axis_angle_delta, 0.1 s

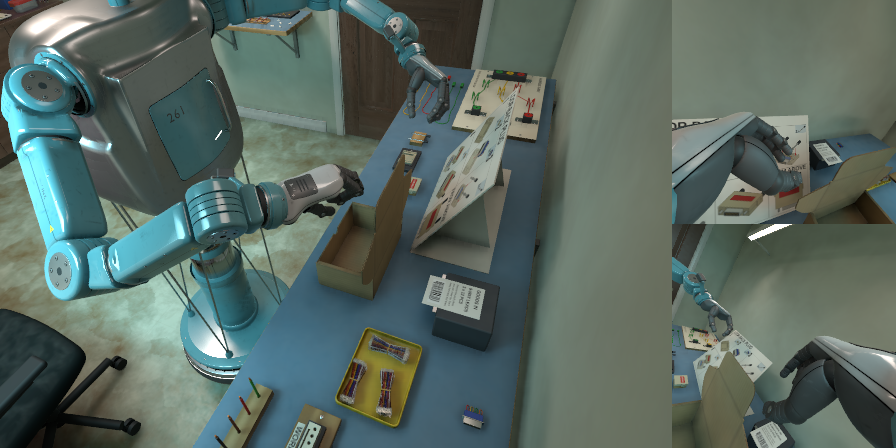R 565 -163 340, 20 57 -80, 69 50 52, 27, tips 15 18 124, 15 75 125, 6 44 74. L 602 208 300, -1 -77 -64, -100 1 0, 26, tips 15 -26 125, 21 -67 125, 4 -67 125. Base. Camera 776 -613 783, -32 63 -71, 92 39 -6

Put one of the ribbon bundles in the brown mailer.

right position: 2.9 -1.8 -2.0; rotation: -0.70 -0.56 0.45 17.7; gripper: 1.7; thumb: 0.0 0.8 0.0; index: 0.0 -0.6 0.0; middle: 0.0 0.0 0.0
left position: 0.0 -0.1 -0.1; rotation: 0.36 -0.44 0.82 0.1; gripper: 2.6; thumb: 0.0 0.0 0.0; index: 0.0 0.0 0.0; middle: 0.0 0.0 0.0
